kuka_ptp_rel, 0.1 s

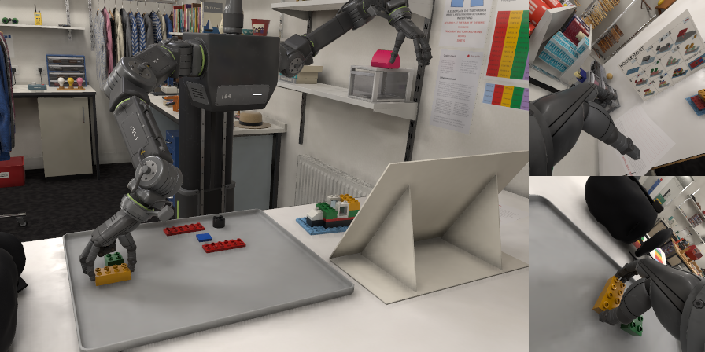R joints 83 49 -124 51 73 -68 116, 533 -564 27, -1 0 -100, -17 -99 0, 58, tips 12 5 104, 21 75 105, 6 75 105, -8 33 49, -17 33 45. L joints -17 124 36 108 102 -63 40, 499 298 424, 0 0 -100, -100 0 0, 81, tips 13 10 103, 18 -89 104, 3 -89 105, -11 -90 102, -24 -88 86. Torso joints 891. Base. Camera 1326 -808 471, -76 58 -29, 59 81 5

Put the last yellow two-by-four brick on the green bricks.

R: PTP_REL {A1 2.68, A2 1.25, A3 -0.58, A4 2.62, A5 -0.58, A6 -1.26, A7 -0.65}
R: GRIP(42.7)
R: SET_thumb({thumb_x 1.0, thumb_y 0.5, thumb_z -0.5})
R: SET_ring({ring_x -0.9, ring_y 0.9, ring_z -1.6})
R: SET_little({little_x -0.3, little_y 1.1, little_z -0.6})
L: PTP_REL {A1 0.01, A2 -0.04, A3 -0.03, A4 0.06, A5 -0.05, A6 0.03, A7 0.03}
